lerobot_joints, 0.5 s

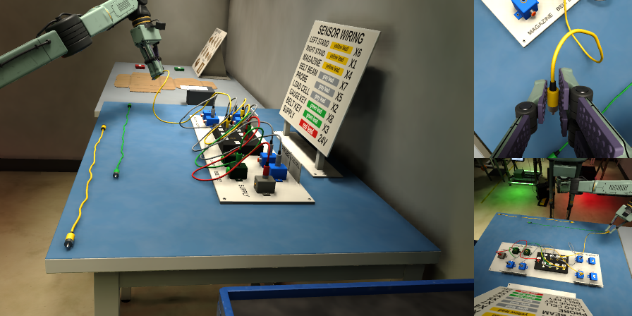R joints -12 120 -94 53 -91 112 101, 771 329 153, 34 -31 -89, -67 -74 0, 12. Torso joints 519. Base. Camera 715 -1257 397, 21 92 -32, 98 -19 9
{"j1.pos": -11.9, "j2.pos": 120.2, "j3.pos": -94.3, "j4.pos": 52.9, "j5.pos": -90.7, "j6.pos": 111.6, "j7.pos": 100.7, "grip.pos": 10, "t1.pos": 518.8, "forward.pos": 0.0, "left.pos": 0.0, "turn_left.pos": 0.0}

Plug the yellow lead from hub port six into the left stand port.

{"j1.pos": -6.7, "j2.pos": 117.6, "j3.pos": -95.2, "j4.pos": 53.4, "j5.pos": -113.2, "j6.pos": 95.3, "j7.pos": 78.5, "grip.pos": 0, "t1.pos": 519.2, "forward.pos": 0.2, "left.pos": -0.2, "turn_left.pos": 0.0}
